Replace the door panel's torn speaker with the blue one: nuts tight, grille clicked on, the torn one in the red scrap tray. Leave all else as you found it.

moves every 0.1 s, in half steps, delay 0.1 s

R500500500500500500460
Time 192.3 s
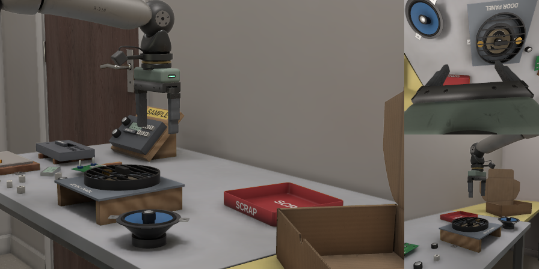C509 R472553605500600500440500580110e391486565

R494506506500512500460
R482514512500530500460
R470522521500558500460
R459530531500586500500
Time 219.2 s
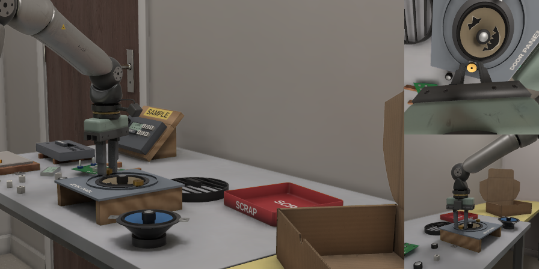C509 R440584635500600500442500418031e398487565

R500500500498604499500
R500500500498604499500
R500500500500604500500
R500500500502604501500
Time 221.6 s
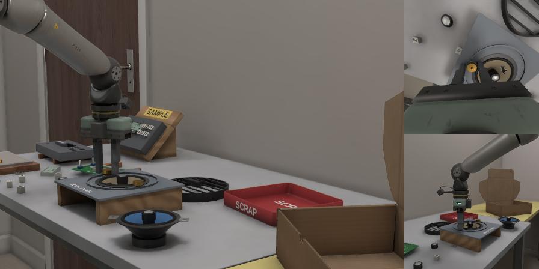C509 R440584635500600500593500463031e392487569

R500500500500514500500
R500500500500512500500
R500502500500512500500e493500507
R500500500500512500500e482500512
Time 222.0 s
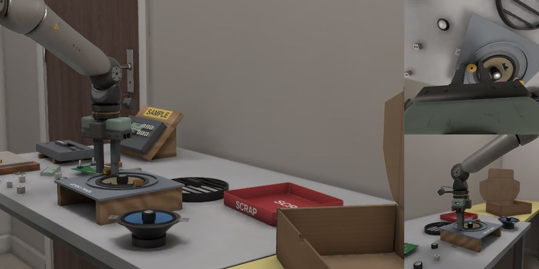C509 R440584635500600500589500454031e392487569

R500498500500510500469
hold
R501500498500502500500
hold
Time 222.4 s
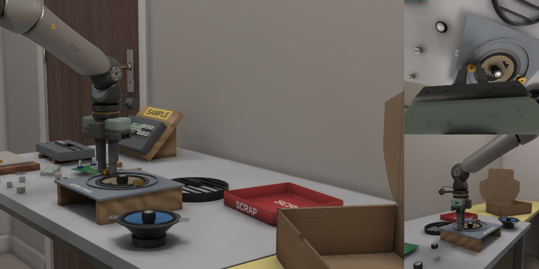C509 R440584635500600500586500448021e390487571

R500500500500492500500
R500500500500472500500
R500500500500450500500
R500500500500424500500
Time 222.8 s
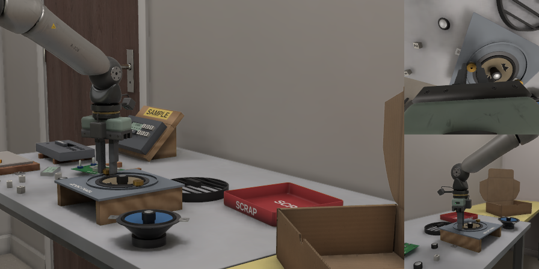C509 R440584635500600500592500461021e390487571

R500500500500408500500
R500500500500402500500
R500500500500400500500
R500500500500400500500
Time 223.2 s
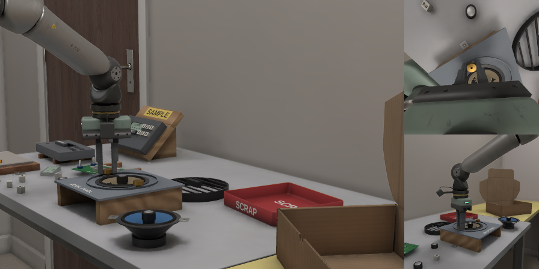C509 R440584635500600500596500529021e390487570

R500500500500402500500
R500500500500402500500
R500500500500400500500
R500500500500400500500
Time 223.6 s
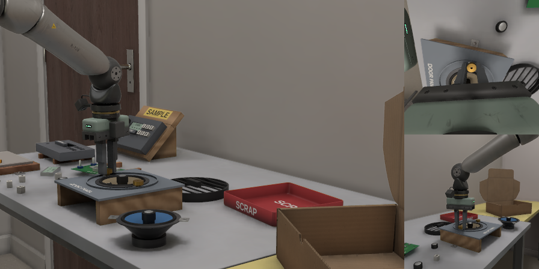C509 R440584635500600500550500586021e390487570

R500500500500400500500
R500500500500402500500
R500500500500402500500
R500498500500400500500
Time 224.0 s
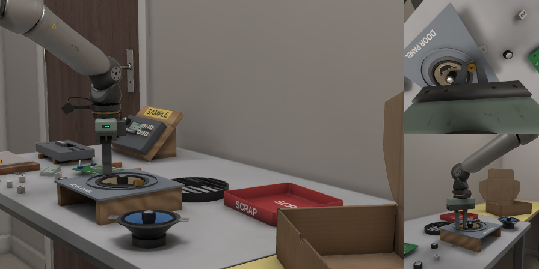C509 R440584635500600500478500597021e391487570

R500496500500400500500
R500494500500400500500
R500494500500408500500
R500492500500428500500
